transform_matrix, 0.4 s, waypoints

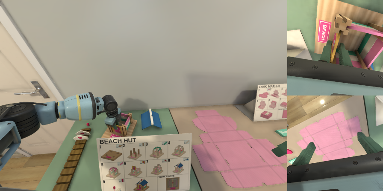R 324 -468 333, 1 -1 -100, 1 100 -1, 110. L 520 223 105, 0 -1 -100, 98 -19 0, 20. Base. Head 5 38. Camera 158 8 661, 79 7 -62, 9 -100 0
right matrix: -1.000 0.007 0.008 0.324 0.007 1.000 -0.006 -0.468 -0.008 -0.006 -1.000 0.333; gripper: 0.110
left matrix: 0.191 0.982 0.002 0.520 0.982 -0.191 -0.006 0.223 -0.006 0.003 -1.000 0.105; gripper: 0.020
base: 0.000 0.000 0.000
head: 0.088 0.663

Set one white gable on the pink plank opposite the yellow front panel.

left matrix: 0.118 0.993 -0.005 0.511 0.993 -0.118 -0.007 0.254 -0.008 -0.004 -1.000 0.156
